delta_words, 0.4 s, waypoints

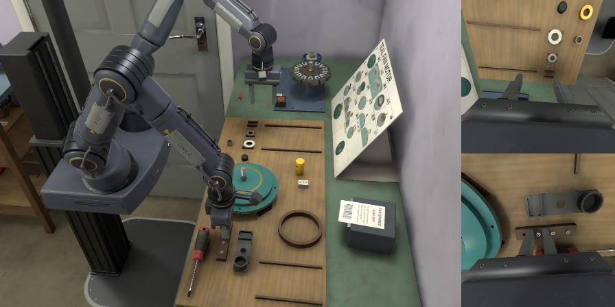R -71 917 728, 0 100 0, -15 1 -99, 17. L 56 811 1184, 0 100 0, -99 0 15, 60. Base. Camera 958, -4 66 75, 100 6 0

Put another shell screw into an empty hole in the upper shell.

R down 4 tipaway 0 close 17 L right 0 tipaway 0 B500500500
